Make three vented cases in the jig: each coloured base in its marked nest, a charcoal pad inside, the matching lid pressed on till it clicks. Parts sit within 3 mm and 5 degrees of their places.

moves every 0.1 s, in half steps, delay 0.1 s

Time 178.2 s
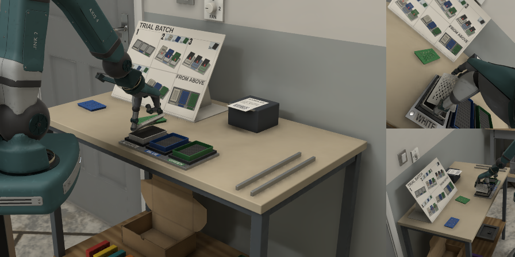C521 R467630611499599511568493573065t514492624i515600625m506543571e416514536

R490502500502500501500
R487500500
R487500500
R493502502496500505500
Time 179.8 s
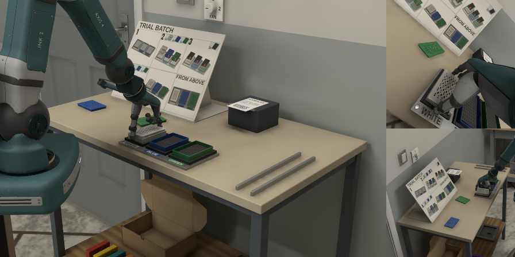C521 R466636610495600505568500574064t515493624i515601625m506543571e419515540

hold
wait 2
Rt500502501i500498501
R500500500t499500500i499500500
Rt500498500i500502500
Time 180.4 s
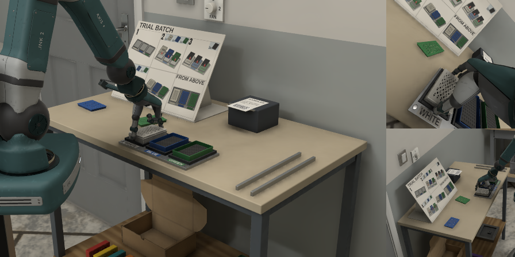C521 R467637610495600505568500573065t515492624i515600625m506543571e420515541

Rt500496499i500504499
Rt501494498i501506498m500500501
Rt501496499i501503499m500500502
Rt500499500m500500503
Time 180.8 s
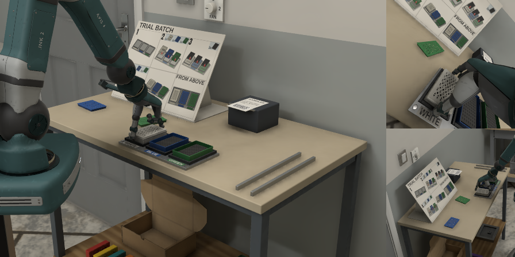C521 R467637610495600505568500573071t515488623i515605624m506543571e420515541

hold
hold
Rm500500501
hold
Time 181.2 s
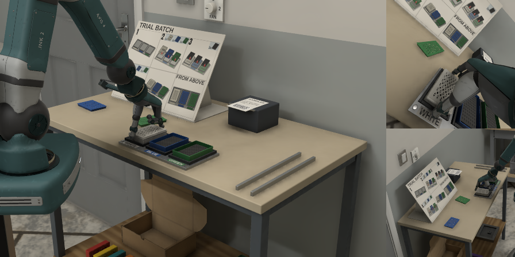C521 R467637610495600505568500573072t515487623i515604624m506543574e420515541

Rt500501500
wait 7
R500498500
hold
hold
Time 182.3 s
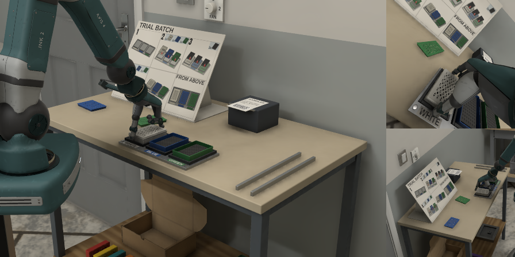C521 R467637610495600505568500573071t515488623i515604624m506543574e420515540

hold
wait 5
R500492500
R498484499
R500480497
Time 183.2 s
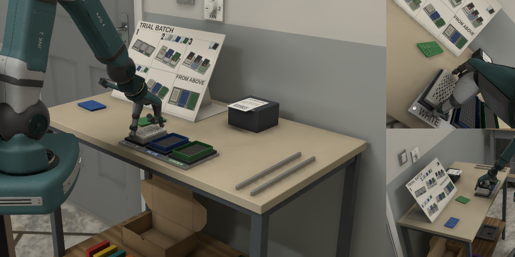C521 R467635610495600505568500573071t515488623i515604624m506543574e419515540

R501484498
R501490498
hold
R500500500
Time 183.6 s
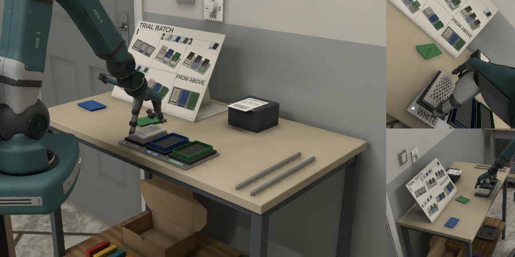C521 R467633610495600505568500573071t515488623i515604624m506543574e417514537

Rt500510502i500493501
Rt500518501i500487501
Rt500517501i500488500
Rt500511500i500493499
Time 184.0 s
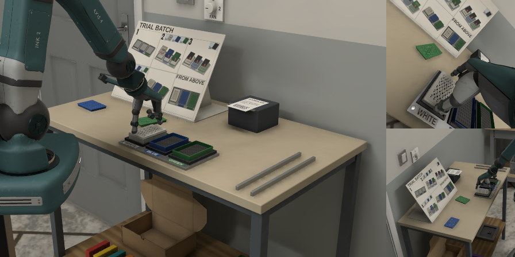C521 R467633610495600505568500573049t515503624i515591626m506543574e417514537

Rt500502500i500498499
Rt500510500i500493501m500500499
Rt500501500i500496500m500501500
R500504500t500507500i500494500m500500499
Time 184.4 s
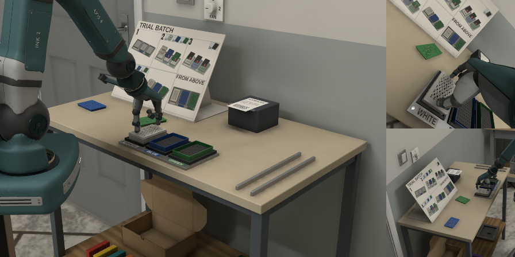C521 R467633610495600505568500573041t515510624i516587626m506543574e417514537

R500510500t500497500i500500499m500500501
R500514500
R500516500
R500520497t500497500
